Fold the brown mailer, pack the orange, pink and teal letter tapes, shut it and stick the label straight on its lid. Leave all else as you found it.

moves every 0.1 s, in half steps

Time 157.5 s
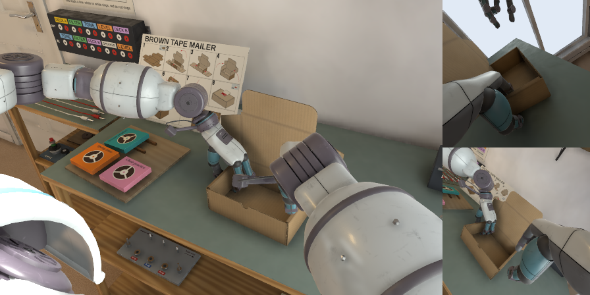C537 R532634386505598520522479595027t522525653i522591655m509554593e550585238 L498676442500600500416500555030t521468652i530417653m506417654e368600470

Lt500512501i499476500m500483500
Lt500512501i499477500m500481500
Lt500512500i500479499m500480499
Lt500512500i500482499m500481499
Lt500511499i500486498m500481499
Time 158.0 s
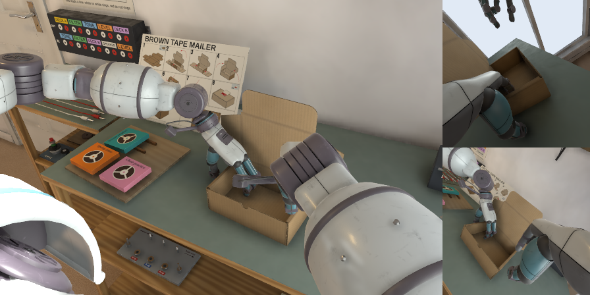C537 R532634386505598520522479595027t522525653i522591655m509554593e550585238 L499676442500600500416500555079t521487653i529384652m506390652e368601470

Lt500511500i500499501m501482499
Lt500511500i501503502m501484499
Lt500511500i501501502m500486499
Lt500511500i501498502m500494501
Lt501511500i500493501m499501503
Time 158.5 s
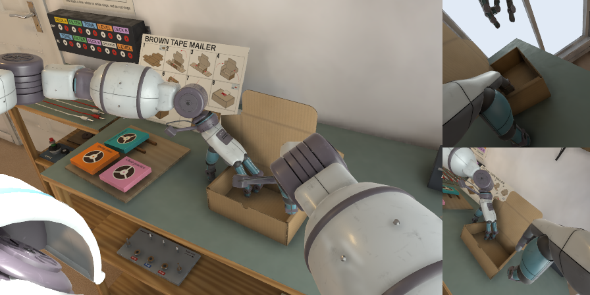C537 R532634386505598520522479595027t522525653i522591655m509554593e550585238 L499676442500600500416500554109t521505653i530381655m506369652e368601470

Lt501510499i500487499m499502503
Lt501507499i500487497m500499502
L500506500t500504499i500495498
Li500501500
Lm499498500
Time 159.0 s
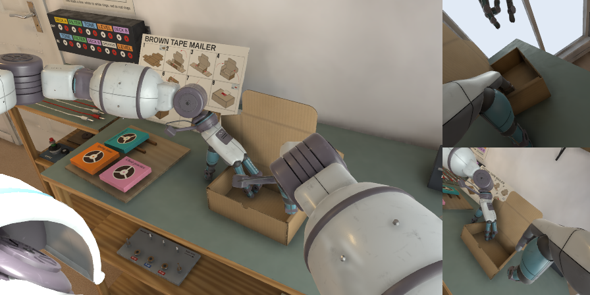C537 R532634386505598520522479595027t522525653i522591655m509554593e550585238 L499676442501600500416501555119t522514652i530374655m506371655e368601470

hold
L500504500m499497500
L500502500
L500486500502500500500
L498458500500500498500
L496434499501502496500m500501500e489468506
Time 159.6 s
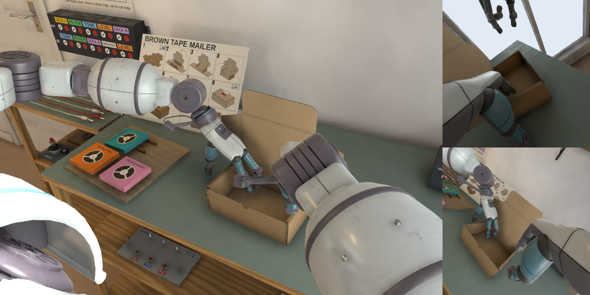C537 R532634386505598520522479595027t522525653i522591655m509554593e550585238 L499672442501600500416501555119t522514652i530375655m505368655e367599471

L494426499501502496500e484460507
L494426499501500496500e487464506
L492430499501500496500e481468505
R500500500 L480434486501498496500e473466505
L461442467502494500500e460460505
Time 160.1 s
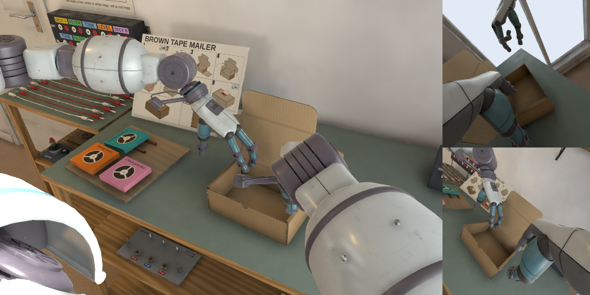C537 R532634386505598520522479595027t522525653i522591655m509554593e550585238 L495651440505600501416504554119t522514652i530375655m505369655e361589472

R498500500500502500500 L441450455504492503500e451460503
L427458454506490503500e439458501
R500500498500500500500 L418474469504492503500e425468499
L414482495502494502500
L411492520499494504500
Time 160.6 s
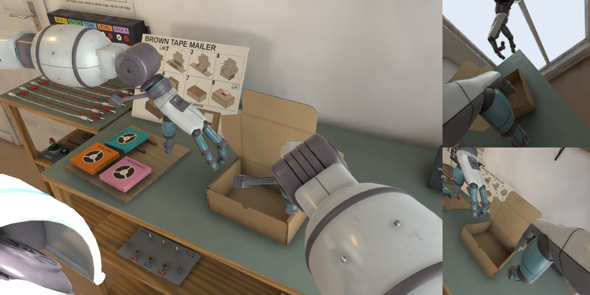C537 R532634386505598521523479595027t522525653i522591655m509554593e550584238 L476643432504600506412500548119t522514652i530375655m505369655e343580472

R498502502 L408500538497496504500
L406504548495496503500e396500479
L408504550
L408502550498496502500
L406504550497496504500
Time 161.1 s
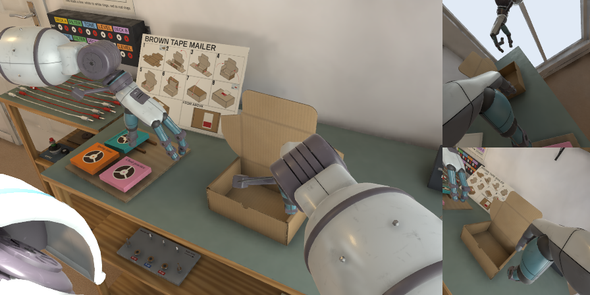C537 R532634386505598521523479595027t522525653i522591655m509554593e550584238 L449643445502600504410500544119t522514652i530375655m505369655e316581466

L405506552497496504500e411502462
L408506550e414494460
L408504550498498502500
L406506548495496503500
L412502547497496504500
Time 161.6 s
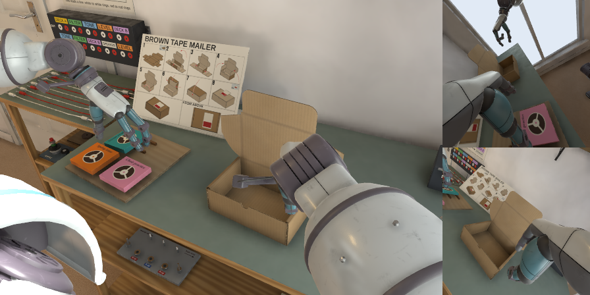C537 R532634386505598521523479595027t522525653i522591655m509554593e550585238 L423644458501600501409500541119t522514652i530375655m505369655e292582454

L423504541497496504500
L444502530
L464502520e475494481
L479502513e486494489
R502500500 L488500508e496492497
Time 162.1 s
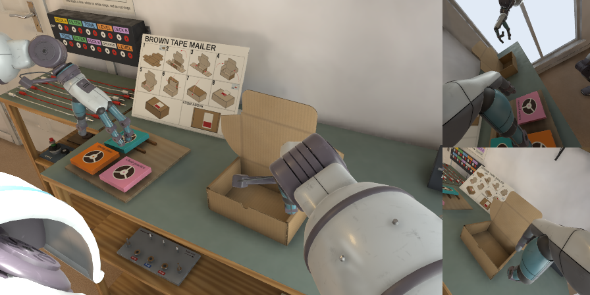C537 R532634386505598520523479595027t522525653i522591655m509554593e550584238 L412644464500600500408500540119t522514652i530375655m505369655e282581447

Le500496500
hold
hold
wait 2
Rt500499500i500502500m500500501
Rt500491501i501512501m499501513
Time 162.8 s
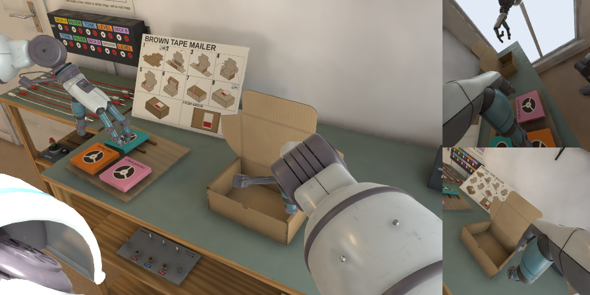C537 R532634386505598520523479595027t522525653i522591655m509554593e550585238 L411644464500600500408500540119t522514652i530375655m505369655e282581447

Rt499477502i500525501m498512538
Rt500471500i504528500m496547555
Rt500473497i505525497m498571544
Rt501482496i507514497m499561520
Rt500490498m501530503
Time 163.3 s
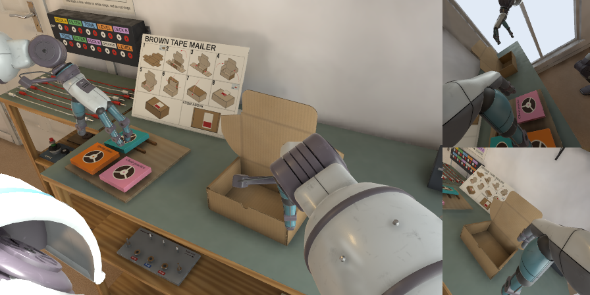C537 R532634386505598520523479595105t521493653i526626655m505611655e550585238 L411644464500600500408500540119t522514652i530375655m505369655e282581447

Rm500511499
Rm500504500
R500498500 L500498500
R500488500e500492500 L500490502e498510498
R500474500e498484498 L500474502e499510496
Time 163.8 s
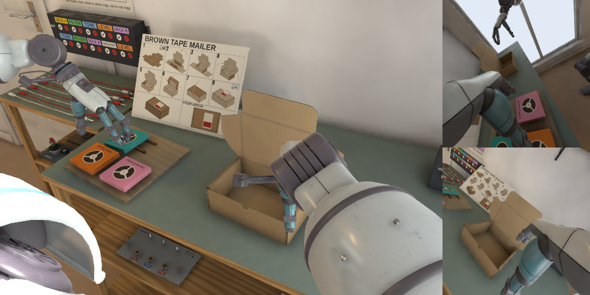C537 R532633386505598520523479595119t521486652i530626655m506631655e550584238 L411643464500600500408500540119t522514652i530375655m505369655e281582446

R500460500e498474498 L500460500e501496496
R500450500502500498500e498470498 L500450500e499486494
R500444502e498472500 L500444500502500500500e501486494
R500444500e498472500 L500444500e501478494
R502452500e498474500 L500452500e501474494
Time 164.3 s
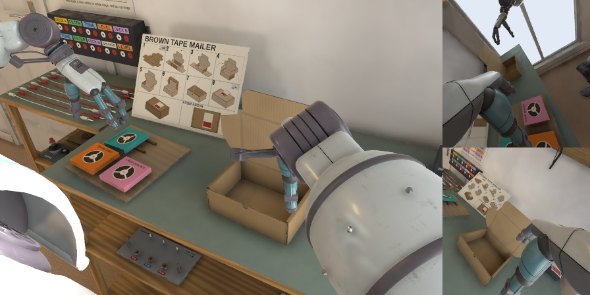C537 R532619386506597522522477595119t521486652i530626655m506631655e550576237 L411630464500600501408500540119t522514652i530375655m505369655e282578445

R500458500e496476499 L500456502e501474494
R500452500e496474499 L502454502500500498500e501472492
R500454500e496476499 L502454500e501470492
R500458500e494478501 L500458498e503472492
R500458500e494480501 L498458500e504472491
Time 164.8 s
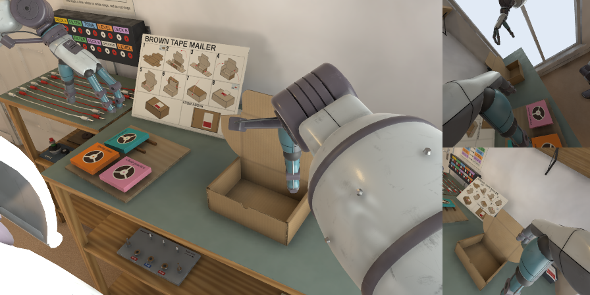C537 R532607386506597522522478595119t521486652i530626655m506631655e548570238 L412617464501600501408501540119t522514652i530375655m505369655e282571443

R500456500e492480501 L500458500e506474491
R498462500e490486500 L500462500e508480489
R500472500e487490502 L500472500500500502500e508486487
R500486500e487496502 L498486498e511494486
R498504500498500502500e491508504 L498504498497500504500e510514490
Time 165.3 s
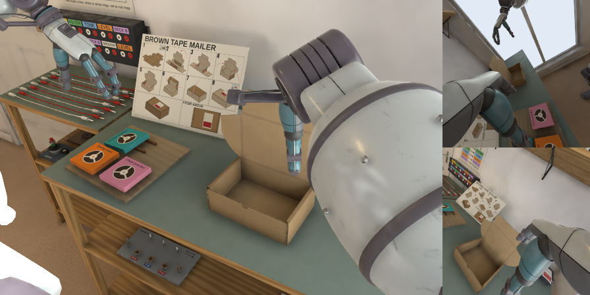C537 R532598386506597522522478595119t521486652i530626655m506631655e546566238 L411608464501600501408500540119t522514652i530375655m505369655e284566440

R500510500 L500510498e507518495
Le502512500
hold
hold
hold
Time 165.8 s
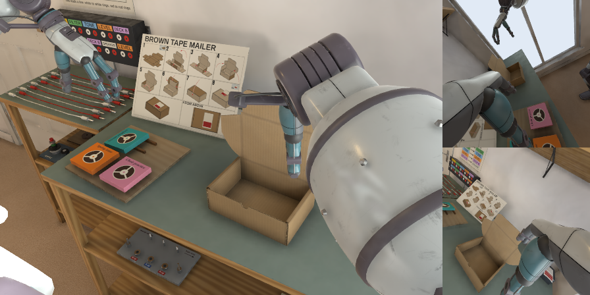C537 R532599386505598521523479595119t521486652i530626655m506631655e545567238 L411610464499600500408500540119t522514652i530375655m505369655e285569439

Le500506498
Le505520497
Le507536493
Le509542494
Le512542492
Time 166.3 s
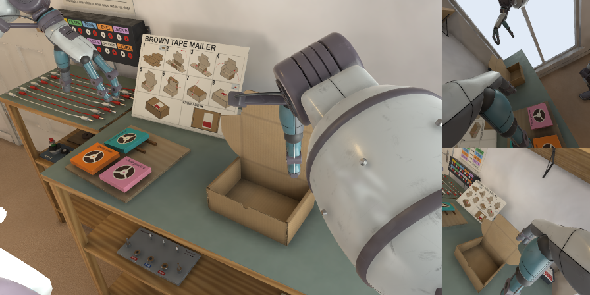C537 R532599386505598521523479595119t521486652i530626655m506631655e545567238 L411610464500600500408500540119t522514652i530375655m505369655e287575438

Le514544492
Le516544491
Le513536494
hold
hold
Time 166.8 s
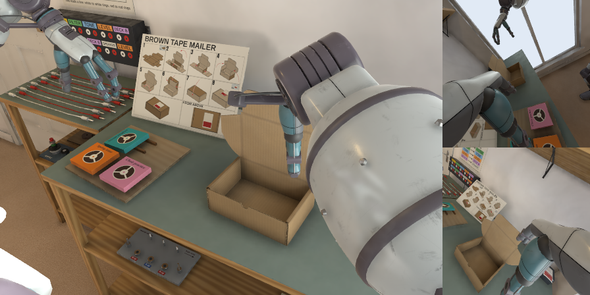C537 R532599386505598521523479595119t521486652i530626655m506631655e545567238 L411610464500600500408500540119t522514652i530375655m505369655e290584437

hold
R500496500t500506502i500501500m500498500 L485542514500508500500
Rt500510502i500498500m500495500 L473584526500516500500
R498498502t500512501i500494500m500492500 L470606531500518500500
Rt500512500i500491500m500490500 L472602533500518500500
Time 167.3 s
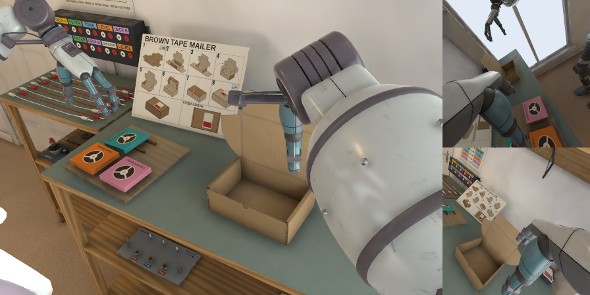C537 R532599386505598521523479595108t521496654i529622655m506626655e545567238 L407624468500600500412500548119t522514652i530375655m505369655e289588434

Rt500509500i500490500m500489500 L470602531500520500500
Rt500509500i500490500m500489500 L471598527502520500500
Rt500510500i500490500m500489500 L475588524502516500500
Rt500511500i500490500m500489500 L480572523502514500500
Rt500503500i500491500m500489500 L485550516502510500500
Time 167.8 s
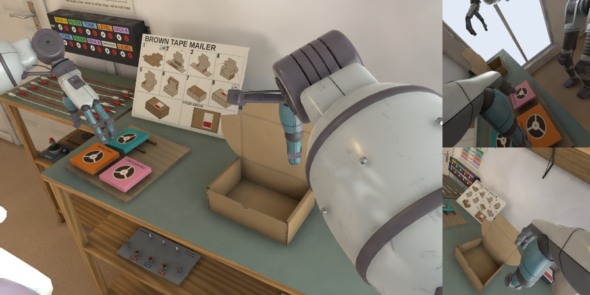C537 R532599386505598521523479595075t521512654i529606655m506608655e545567238 L400649476501600499422501562119t522514652i530375655m505369655e291596431

Rt500502500i500497500m500495500 L490532508502506500500
Rt500498500i500501500m500500499 L495516505
Rt500507499i500497499m500499499 L498508502
Rt500499500i500499500m500498500
Rt500502500i500499500
